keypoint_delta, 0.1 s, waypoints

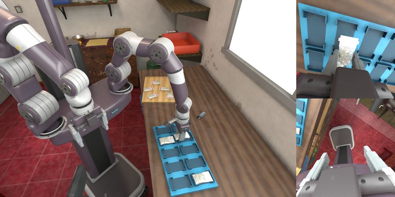R -223 461 394, 0 100 0, -69 0 -72, 94. L 147 720 587, 0 100 1, 22 1 -98, 38. Base. Camera 785, -3 61 79, 100 4 0

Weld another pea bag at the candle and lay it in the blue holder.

R500500500500500501500500501 L488500420497499502501501491 B501500500
